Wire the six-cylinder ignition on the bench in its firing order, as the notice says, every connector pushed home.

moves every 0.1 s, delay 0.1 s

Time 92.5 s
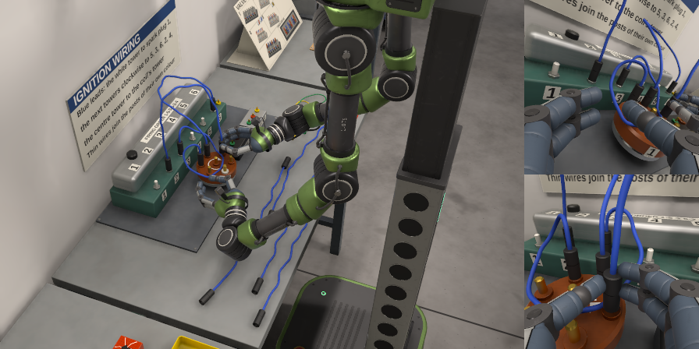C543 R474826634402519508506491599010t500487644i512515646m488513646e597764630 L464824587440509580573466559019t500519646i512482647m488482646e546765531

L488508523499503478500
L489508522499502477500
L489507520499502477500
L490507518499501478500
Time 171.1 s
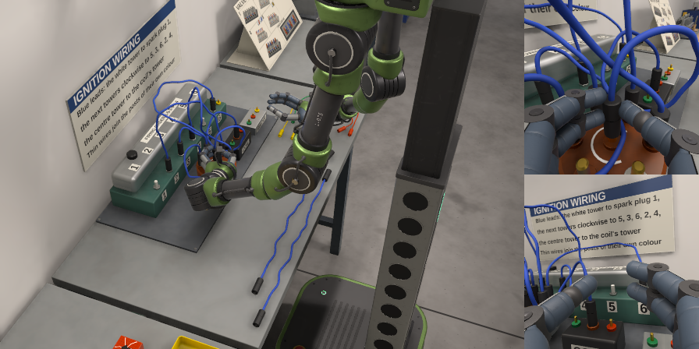C543 R511815668404474509509500600028t500477645i512522647m488522647e587764627 L468825621480519596598510518011t500515645i512487646m488487646e527763538

L501513499t500474486i500523489m500524488
L501514499
L501515499t500472484i500522490m500522489
L501511500
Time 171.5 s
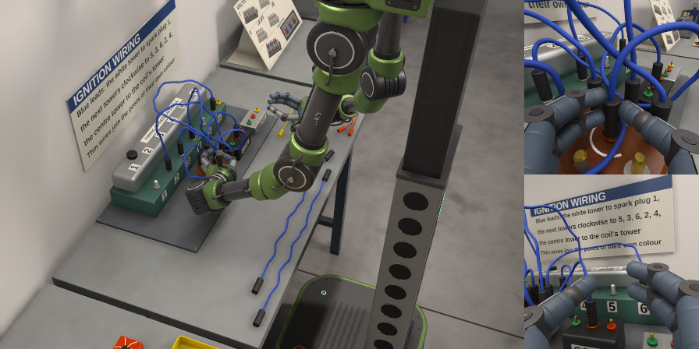C543 R511815668404474509509500600028t500477645i512522647m488522647e587764627 L468828621480518596598510518010t500514644i512487645m488488646e525763539

hold
L501507499
L501504499
L500500500
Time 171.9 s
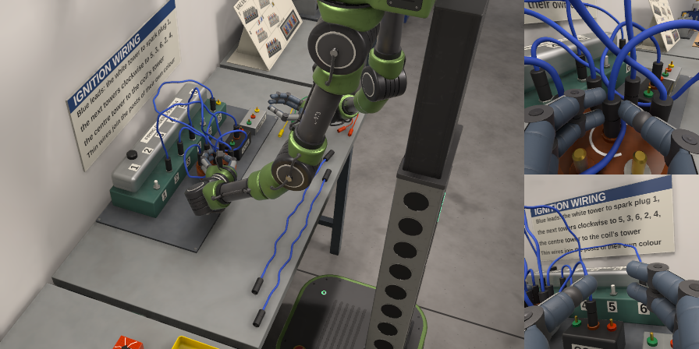C543 R512815668404474509509500600028t500477645i512522647m488522647e587764628 L468828621480517596598510518010t500514644i512486646m488487646e523762539

L500498500
L500497500
hold
hold
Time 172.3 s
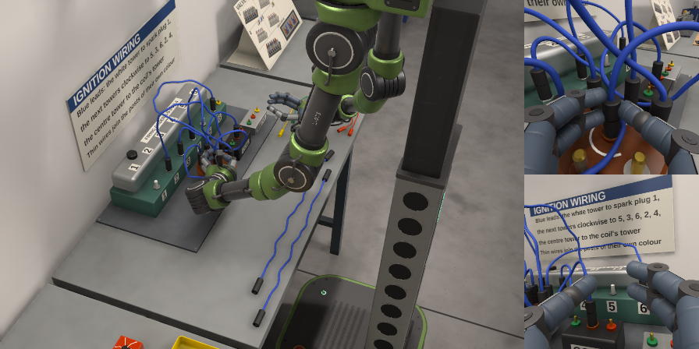C543 R511815668404474509509500600028t500477645i512522647m488522647e587765627 L468827621480519596598510518010t500514644i512487646m488487646e526763539

hold
hold
R499500498501499498500 L501498500t500485493i500511495m500512495
R497500497503498495500 Lt500501500i500501500m500501500
R494501495505495490500 L502499500t500501500i500499500m500499500
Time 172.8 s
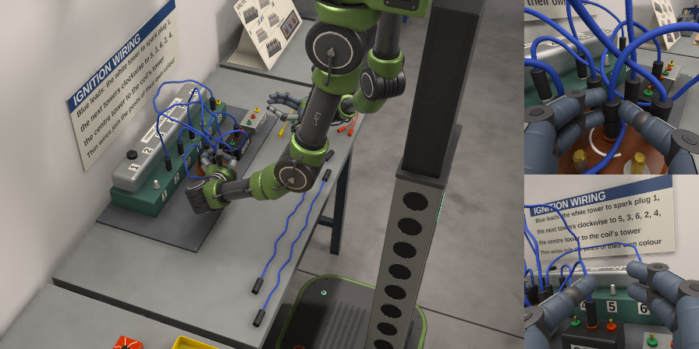C543 R511815668404475509509500600028t500477645i512522647m488522647e587765627 L468827621480519596598509518010t500514644i512487646m488487646e526763538

R493501494507493486500 Lt500502500i500497500m500498500
R492502495509492483500 Lt500503500i500496500m500497500
R492502498510492481500 Lt500505500i500494500m500493500
R493503500511493480500 Lt500505501m500493500
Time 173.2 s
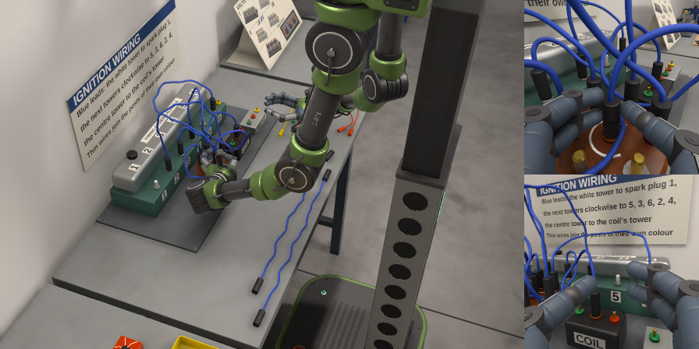C543 R508816666401488501502492600028t500477645i512522647m488522647e589764624 L468827621480519596598510519016t500517645i512484646m488484646e526763538

R493503502511493479500 L501499499m500495500
R494503504511492479500 L502494497m500498500
R494503505510492479500 L502488494t500501500
R494504505510491480500 L503483492t500501500
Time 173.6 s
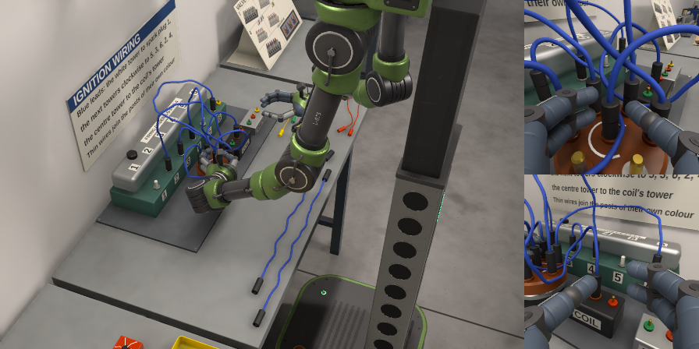C543 R506817667401511493491481598028t500477645i512522647m488522647e590764621 L468827621480519596598509519026t500522645i512479646m488478647e527763538

R494504504510491480500 L503480489
R495505502510491480500 L505480482
R496505501510491479500 L506480473
R497504498511491480500 L508483463
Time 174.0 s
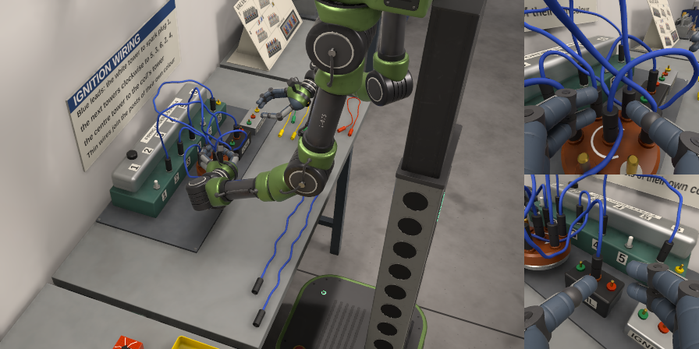C543 R504819668407534485476475594028t500477645i512522647m488522647e591764623 L469821618480519596598509519027t500523645i512479646m488478647e532764536

R498504496511491480500 L510487455
R501504493511491480500 L510490450498500501500
R504503491512492480500 L509494449495501502500
R508503488512493480500 L506500453490501504500
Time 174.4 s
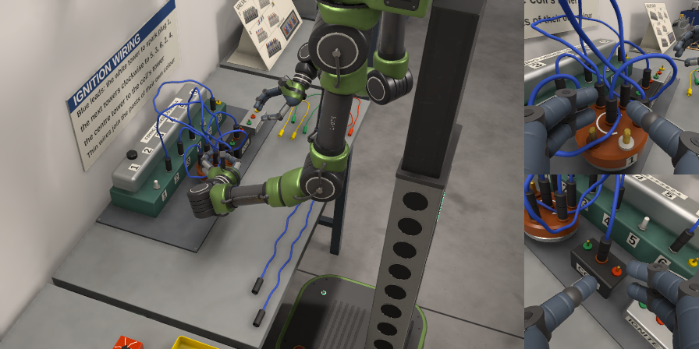C543 R503822667419556482460471587028t500477645i512522647m488522647e591764625 L471816605480520596598510518027t500523645i512479646m488478647e541765532

R513502486513493480500 L503506457484502506500
R518501484514494481500 L500510460480501507500
R522500483515495481500 L499513461478501507500
R528500481516496481500 L499514460477500506500
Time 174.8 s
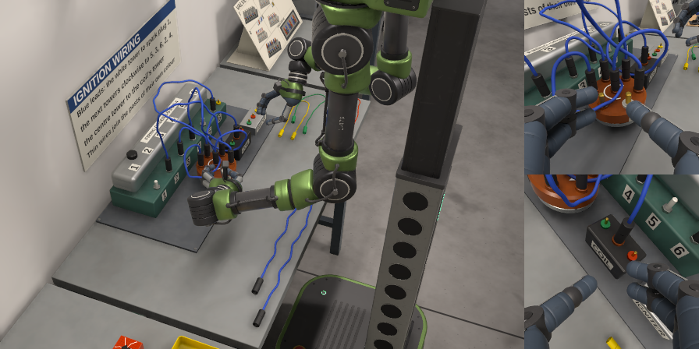C543 R507823663435575486447469579028t500477645i512522647m488522647e594764624 L473818590480533592597518515027t500523645i512479646m488478647e547765531

R534501481516496482500 L499516459476500505500
R540503481516496482500 L500517458476500505500
R545505482516496482500 L500517458476500505500
R550510484515496481500 L501515458477501506500
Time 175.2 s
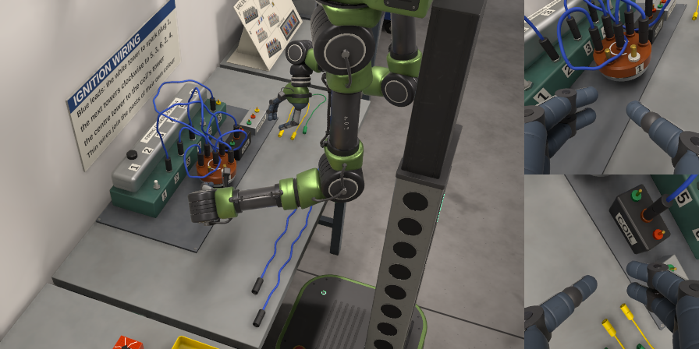C543 R517824657453588498437468571028t500477645i512522647m488522647e602762621 L472823577477554581596527509027t500523645i512479646m488478647e550764532

R553515486514496481500 L501513458477501506500
R556522489513495480500 L501510459477502507500
R557528491512495479500 L501506459476502507500
R557532493510494479500 L502503460476503506500
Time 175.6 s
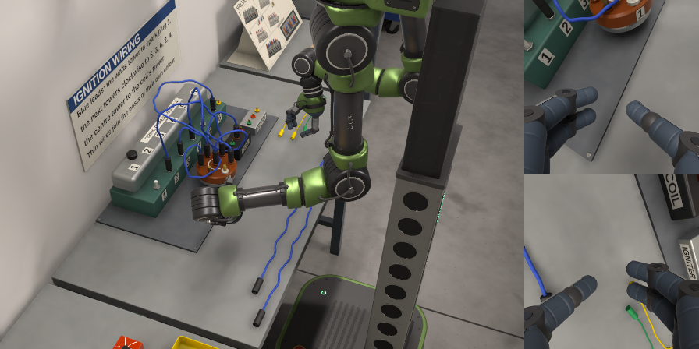C543 R534829652472595511427472563028t500477645i512522647m488522647e613759620 L472829563474571566594535500027t500523645i512479646m488478647e554764532

R553532494508494480500 L503499460476503506500
R544527496506495483500 L505497461477503505500
R533520498504496487500 L507496461477502504500
R520512499503497492500 L511496462476501503500
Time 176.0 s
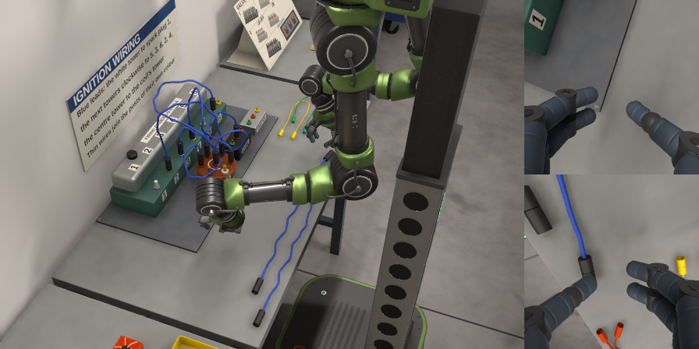C543 R551839651493598519419483556028t500477645i512522647m488522647e619757622 L473829549471584546591539487027t500523645i512479646m488478647e558764533

L514498463476501501500
L519502465476501498500
L523507467476501496500
L529514471477501493500
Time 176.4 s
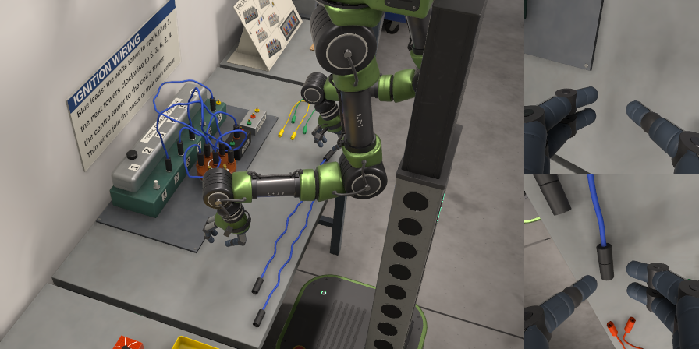C543 R556842650499598522416487553028t500477645i512522647m488522647e620757623 L477829537470592524590536476027t500523645i512479646m488478647e563763533

L533520474478500491500
L536525478480500489500
L536525481481500489500
L531522485485501490500
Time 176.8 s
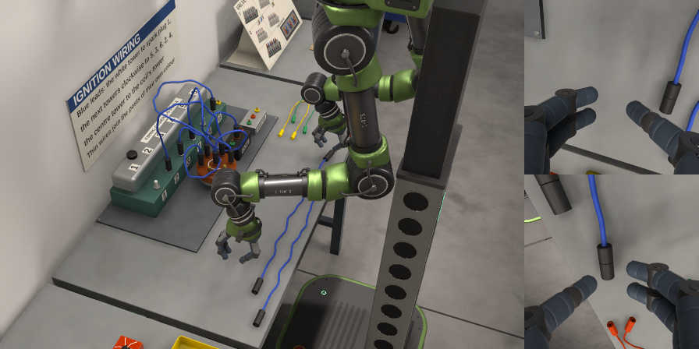C543 R556842650499598522416487553028t500477645i512522647m488522647e620757623 L487835527478598501592521468027t500523645i512479646m488478647e567762531

L524516489489501492500
L515510493
hold
L503502499499500499500
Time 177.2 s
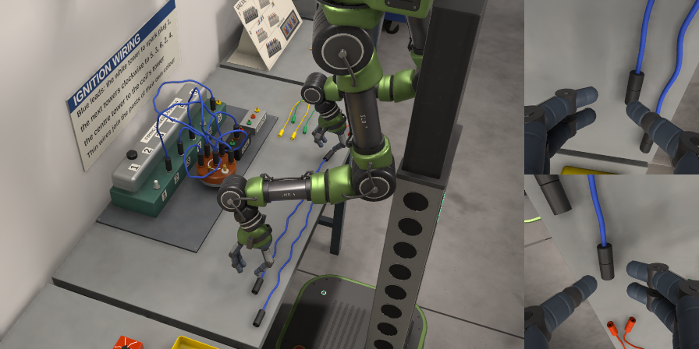C543 R556842650499598522416487553028t500477645i512522647m488522647e620757623 L495841523488598487594507465027t500523645i512479646m488478647e568761530

hold
hold
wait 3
L499500500
hold
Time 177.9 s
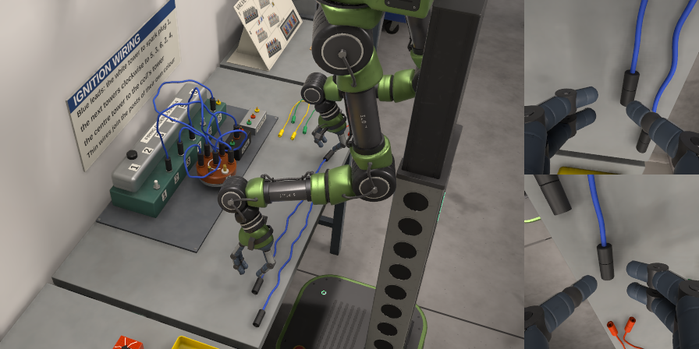C543 R556842650499598522416487553028t500477645i512522647m488522647e620757623 L496841523488598486594506465027t500523645i512479646m488478647e568761529

hold
hold
R499507498498501498500 L504504501
R497514495497501496500 L508509501
R496521494496501495500 L514516502499500499500
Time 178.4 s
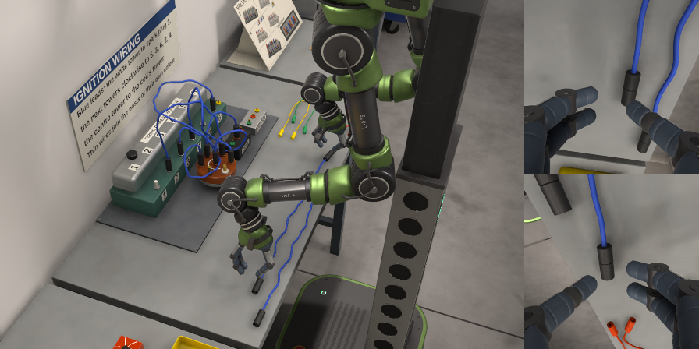C543 R556842650499598521416488553028t500477645i512522647m488522647e619757623 L496842523488598486594506465027t500523645i512479646m488478647e568761529

R496525495497500495500 L516520502
R498524497497500496500 L514521501
R499520499 L509520500
R500513500 L505518499500501500500
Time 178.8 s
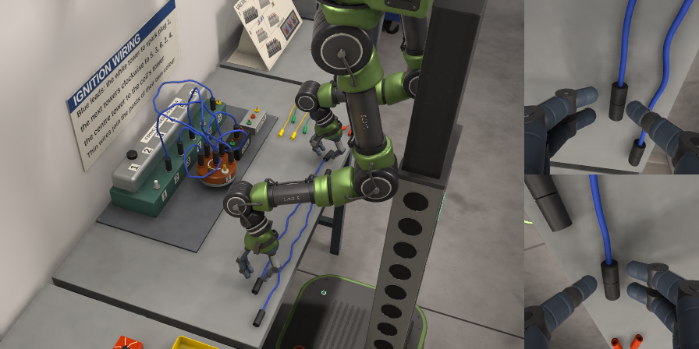C543 R555850649505598518416494554028t500477645i512522647m488522647e613760625 L500847523489598485594505465027t500523645i512479646m488478647e570761529

R500507500 L502515499
L500510499
hold
hold
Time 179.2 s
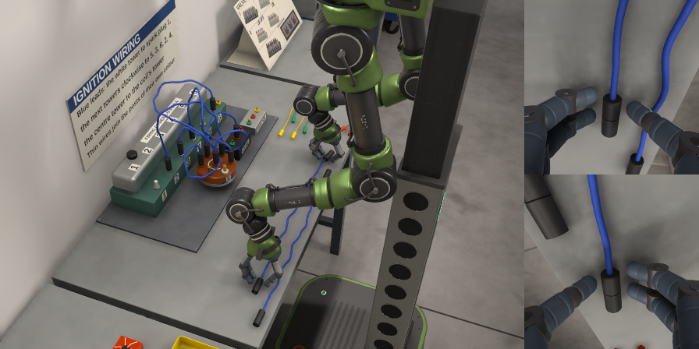C543 R555852649506598517416496554028t500477645i512522647m488522647e611760626 L501852523489598485593505464027t500523645i512479646m488478647e569761529

hold
Rt500503500i500495500m500496500 Lt500497500i500503500m500504500
Rt500504500m500495500 Lt500496500i500504500m500505500
Rt500504500i500495500m500495500 Lm500505500
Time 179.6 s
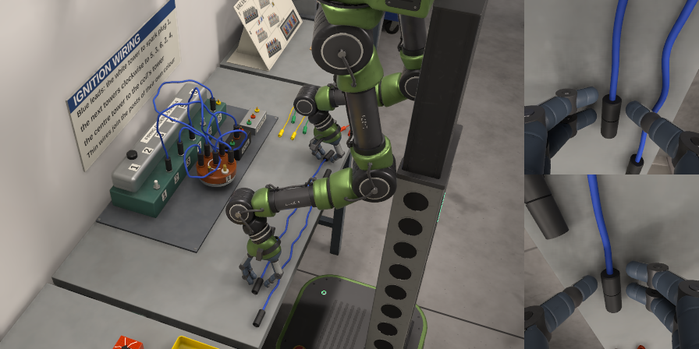C543 R555852649505598517416495554025t500479645i512521647m488520647e611760626 L501853523490598485593504464025t500522645i512480646m488480647e568761529

Rt500504500i500495500m500495500 Lt500496500i500504500m500505500
Rt500504500i500495500m500495500 Lt500496500m500505500
Rt500504500i500495500m500495500 Li500504501m500505500
Rt500499500i500495500m500499500 Lt500499501m500505500
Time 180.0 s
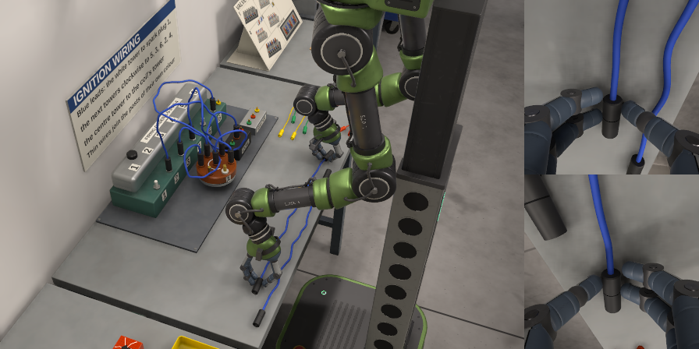C543 R555852649505598517416495554016t500483645i512518647m488515647e611760626 L501853523489598485593505464016t500517645i512483646m488485647e568761529

Rt500499500i500495500 Lt500501500i500504500m500500499
Ri500495500 Li500505500m500499499
Ri500494500 Lt500501500i500505500
Ri500497500 Lt500495499i500504499m500505499
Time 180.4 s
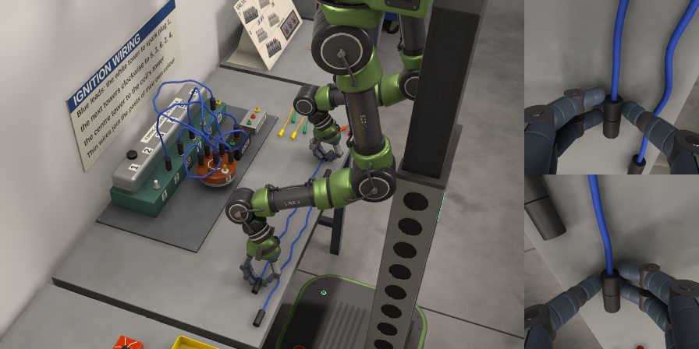C543 R554852649505598517416495554016t500482645i512515647m488515647e611760626 L501852523489598485593505464016t500518645i512486647m488485646e568761529

Rt500511496i500491497m500490497 Lt500482493i500512495m500514495
Rt500523489i500483492m500481492 Lt500473486i500520491m500521491
Rt500530483i500476488m500476488 Lt500471484i500523489m500523489
hold
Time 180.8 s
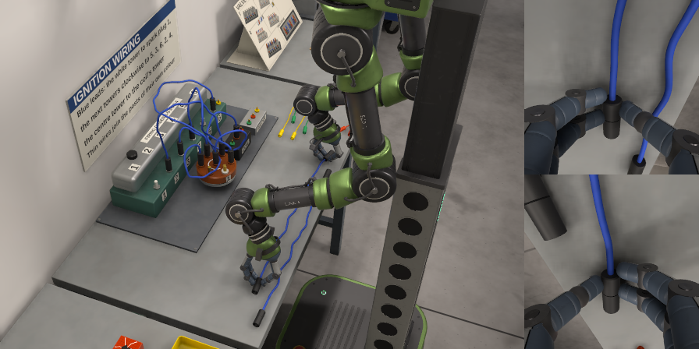C543 R555853649505598517416495554011t500485644i512513646m488513647e612760626 L501853523489598485593505464010t500514644i512487646m488487646e569761529

Rt500526486m500476488 Lt500474486m500524489
R502500499 L502500500
R501494499501500501500 L502494500m500524488
R500485498502500502500 L501485502500500500500
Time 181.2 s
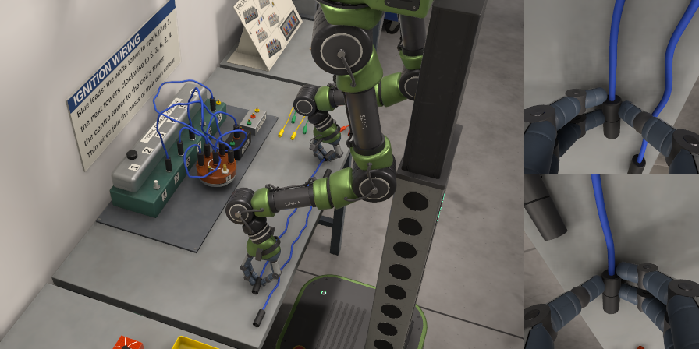C543 R555853649505598517416495554010t500486643i512513646m488513647e611760626 L501853523489598485593505464010t500514644i512487646m488488646e569761529

R493473499502501506500t500524488i500478490m500478489 L493472503503499502500t500476488i500522490m500522490
R484464502501502510500t500518492i500483493m500482492 L484463505507499505500t500482492i500517492m500517492
R473458507500504514500 L471457505512498509500
R463455511499506518500 L462455505515498512500t500482492
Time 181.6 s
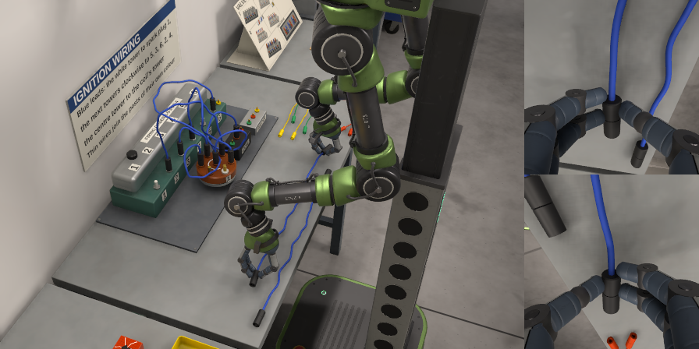C543 R552844649498598518417488555010t500485644i512513646m488513647e615759625 L498844524486598489593509465010t500515644i512487646m488488646e571761529

R456455515498508520500 L458456506518497513500i500517493
R453456519497508521500 L458460507519497513500
R451461523495508521500 L462467512520497512500
R449467526493508521500 L466474516521497511500
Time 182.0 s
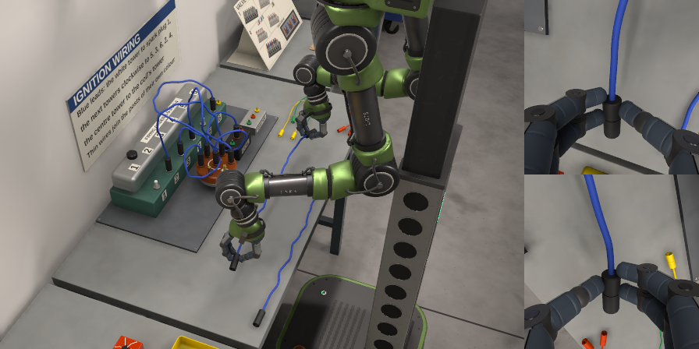C543 R537830653479596517426473562010t500485644i512513646m488513647e615759621 L485830527473596508592528472010t500515644i512487646m488488646e570761533

R449476529490507520500 L472482522522497508500
R451484531488506519500 L476488526523497506500
R455491532486505518500 L481494530524496504500
R461495533485505518500 L486497532524495502500
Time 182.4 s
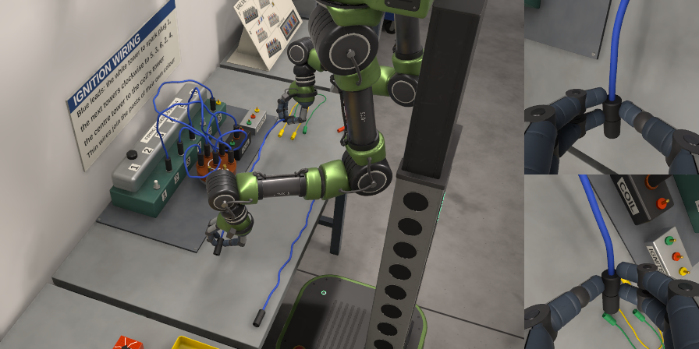C543 R520822662459591508438466571010t500485644i512513646m488513647e605762621 L475824535464589529589542484010t500515644i512487646m488488646e565762535

R468498532485505518500 L490498533524495500500
R475499530486505519500 L493498533524495499500t500479490i500519491m500520491
R482499526487506519500 L497497533524495498500t500480491m500519491
R488498523488507519500i500482492m500481491 L499496532524495497500t500482492i500517492m500517492
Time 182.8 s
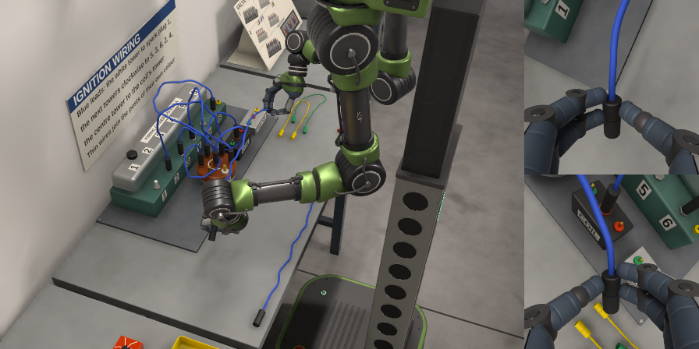C543 R509822672442581496449467580010t500485644i512513646m488513647e593764625 L471824546461578549590544501010t500515644i512487646m488488646e562763535

R494497518489507520500t500518492i500483492m500482491 L501494531524495497500
R498496515490508520500 L503492531524495497500
R502495510490509520500m500482492 L504490531524496498500
R506495507491509520500 L506489531524496499500
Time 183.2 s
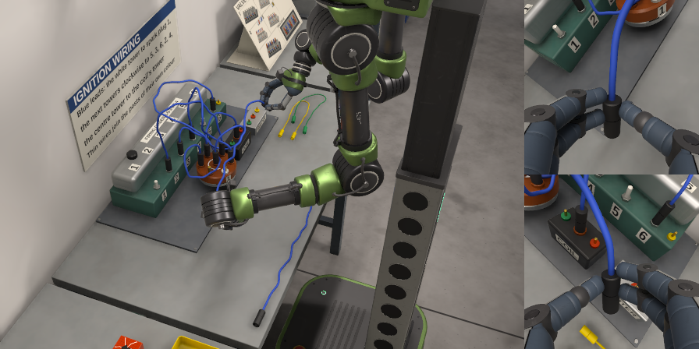C543 R506820678425566492463468587010t500485644i512513646m488512646e589764627 L471822557461564566591538517010t500515644i512487646m488488646e560763536

R509495503491509520500 L506489531524497499500
R510495501492510520500 L507489532524497499500t500480491i500519491m500520491
R511496498491510520500 L506489532524497499500m500519491
R512498497491509520500 L507490531524497498500t500481491i500518491
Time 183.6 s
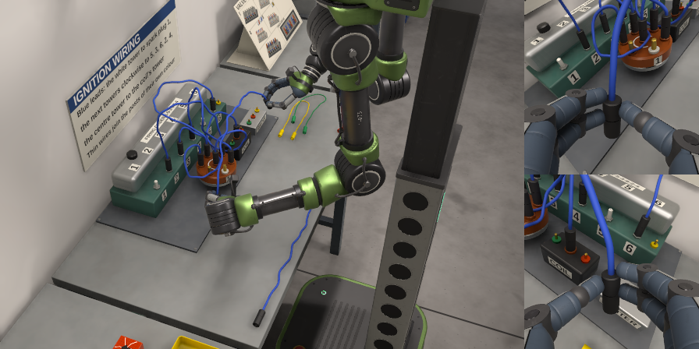C543 R508818679412547495479471593010t500485644i512513646m488512646e589764624 L473818568459545579590531530010t500515644i512487646m488488646e561763536

R512499499491509520500 L506490529524497497500t500478490i500520490m500521490
R512500501491508520500 L506492526522497497500t500479490m500520490
R512500503491508519500 L504493520518497497500t500483493i500517493m500518492
R512499505492508518500 L503495514513497498500
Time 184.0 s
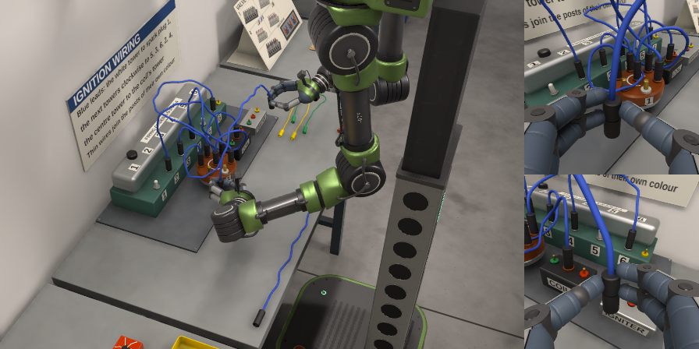C543 R512818679403526500494478597010t500485644i512513646m488512646e588764621 L475814577457525587590519539010t500515644i512487646m488488646e561763535

R510499505494507515500 L502497508508498499500
R508499505495505511500
R505499503497503507500
hold
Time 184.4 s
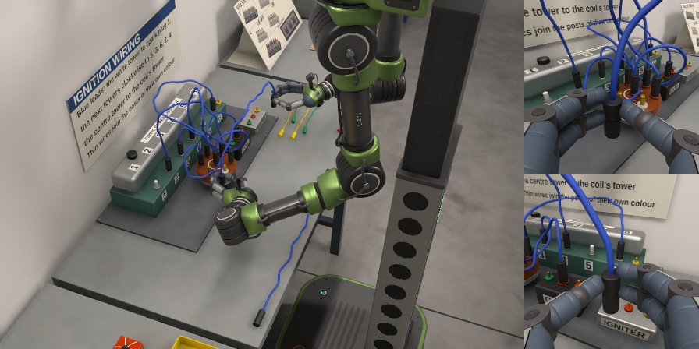C543 R515817681401511506504485599010t500485644i512513646m488512646e587764623 L475813580455518588589514543010t500515644i512488646m488488646e561763534

hold
R501500499
hold
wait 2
R492499498500498499500
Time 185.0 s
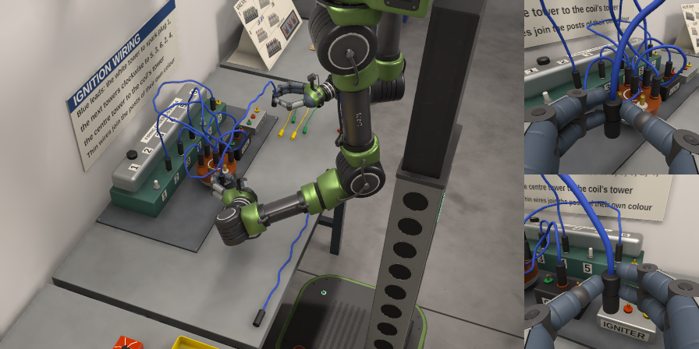C543 R515817681401509507505486599010t500485644i512513646m488512646e586764623 L475813580455518588589514543010t500515644i512488646m488488646e561763534

R482497497500495498500t500517493m500482491
R465495495499492497500
R451494493499489496500
R439493491498488496500
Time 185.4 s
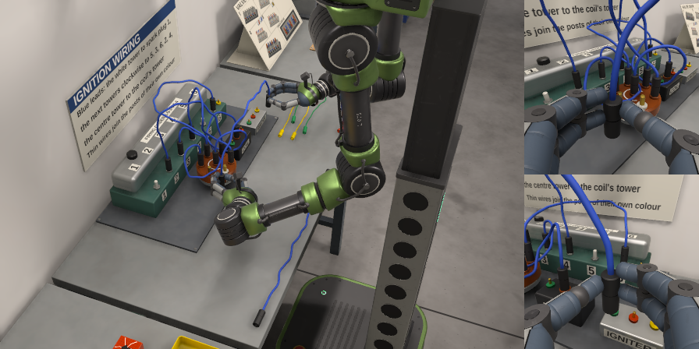C543 R508816680401511501500486599011t500485644i512513646m488512646e587764626 L475813580455518588589514543010t500515644i512488646m488488646e561763534

R433493489497488495500t500521490i500481491m500480490
R433494489497491495500t500524488i500479490m500478489
R438496489498493496500t500526486i500477488m500476487
R444499490
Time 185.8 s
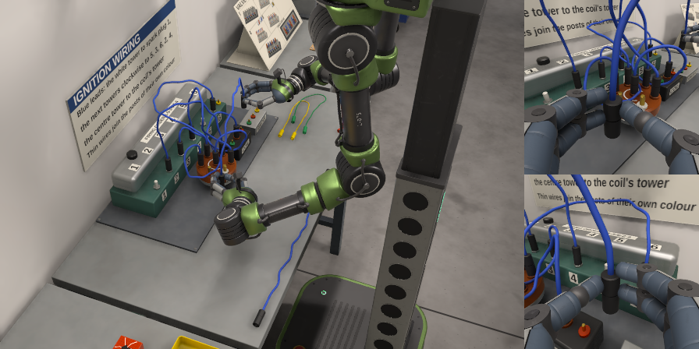C543 R487815677402516489487489599010t500485644i512512646m488512646e583765636 L475813580455518588589514543010t500515644i512488646m488488646e561763534

R450502491499498499500
R454504492
R456505492
R456505493
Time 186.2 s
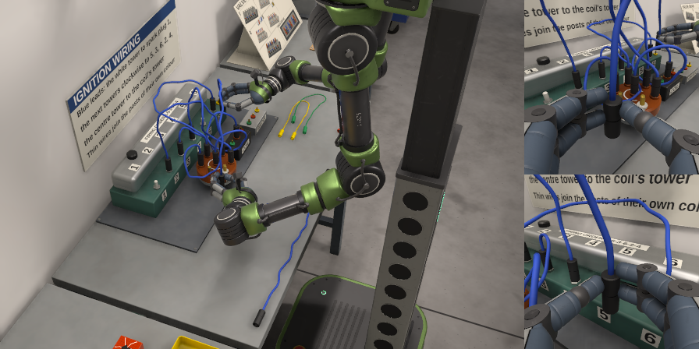C543 R471816674402517486484491598010t500485644i512512646m488512646e576764643 L475813580455518588589514543010t500515644i512488646m488488646e561763534

R458505493
R468506494
R479507496
R490506497t500523489i500479490m500478489
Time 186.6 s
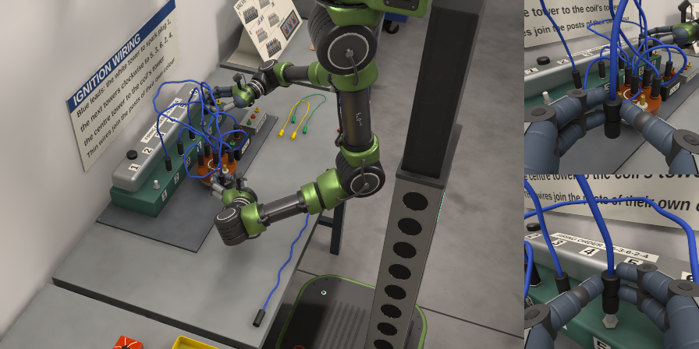C543 R458818672402517486484491598010t500485644i512512646m488512646e567762649 L475813580455518588589514543010t500515644i512488646m488488646e561763534

Rt500518493i500483493m500482492
Rt500517493i500484493
hold
Rt500518492m500483492
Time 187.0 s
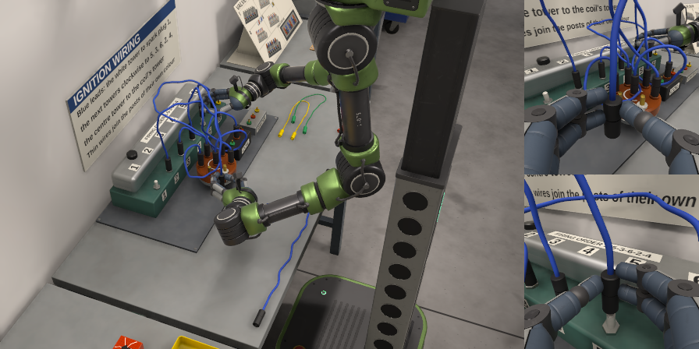C543 R456819672402517486484491598011t500484644i512512646m488512646e564761651 L475813580455518588589514543010t500515644i512488646m488488646e561763534

hold
hold
R500503500
R501507500
R501509500501500501500
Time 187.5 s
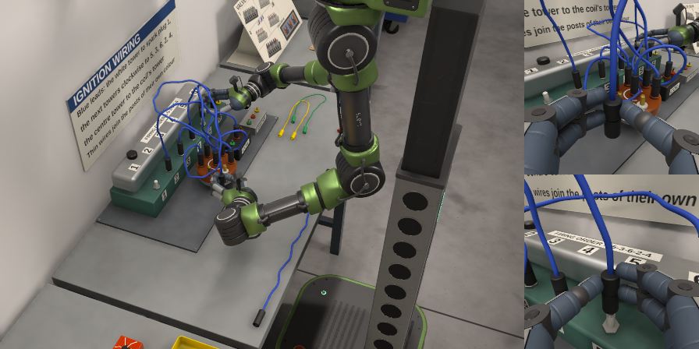C543 R456820672402517486484491598011t500485644i512512646m488512646e564761651 L475813580455518588589514543010t500515644i512488646m488488646e561763534

R501509500
R500507500
R500506500
R501507499
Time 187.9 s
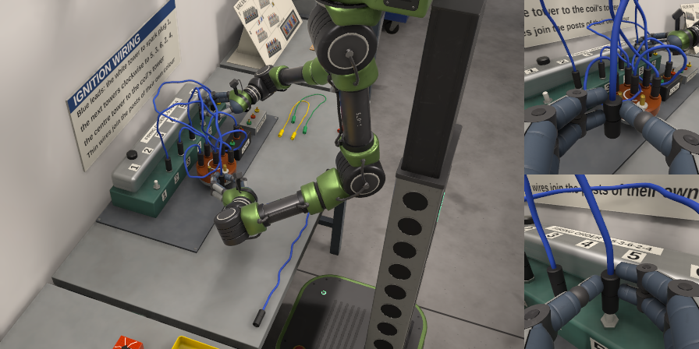C543 R456823672402516486484490598011t500485644i512512646m488512646e561760653 L475813580455518588589514543010t500515644i512488646m488488646e561763534

R502510499t500521490i500481491m500481491
R501510500t500520491i500482492
R501512500m500482491
R501513500t500522489i500480490m500480490
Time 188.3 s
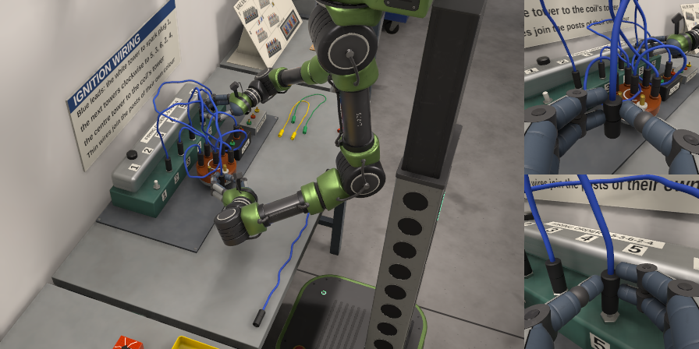C543 R456825672402516486484490598010t500485644i512512646m488512646e559759655 L475813580455518588589514543010t500515644i512488646m488488646e561763534

R501513500t500525487i500478489m500478489
R501514499t500527486i500477488m500477488
R501513500
R501512500500500498500t500528484i500478489m500478489
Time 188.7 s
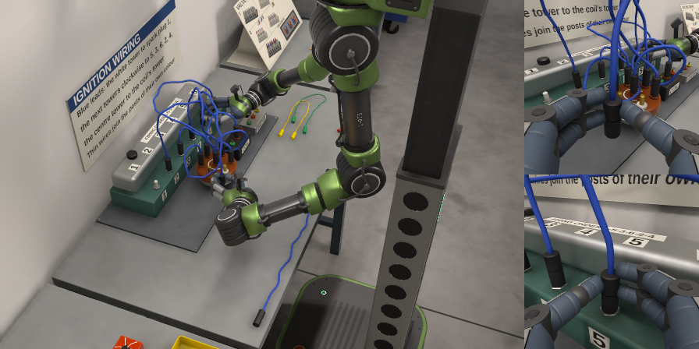C543 R456828672402515486484490598010t500485644i512512646m488511646e555757658 L476813580455518588589514543010t500515644i512488646m488488646e561763534

R501511500
R500508500
R500505500
R500501500
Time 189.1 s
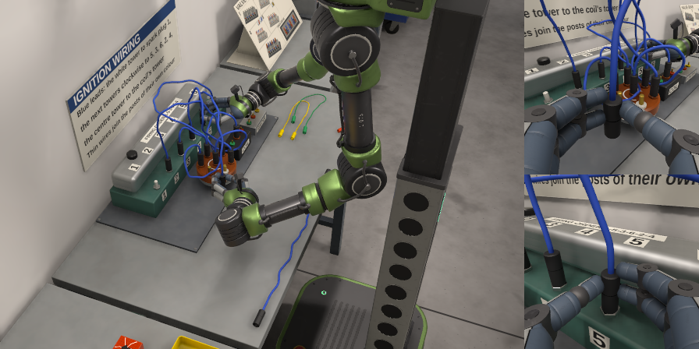C543 R456828672402515486484489598010t500485644i512513646m488511646e553755660 L476813580455518588589514543010t500515644i512488646m488488646e561763534

R500498500 Lt500483493i500517492m500518491
R500498500
hold
hold
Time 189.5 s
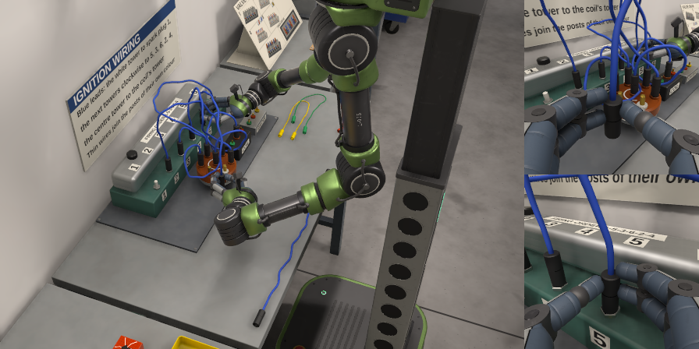C543 R456827672402517486484490598010t500485644i512512646m488512646e557758657 L475813580455518588589514543011t500516645i512488646m488489646e561763534

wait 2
R500499499t500514494i500489496m500488496
Rt500499500i500499500m500499500
R500499498t500499500i500501500m500501500
Rt500498500i500503500m500503500
Rt500497500i500504500m500504500
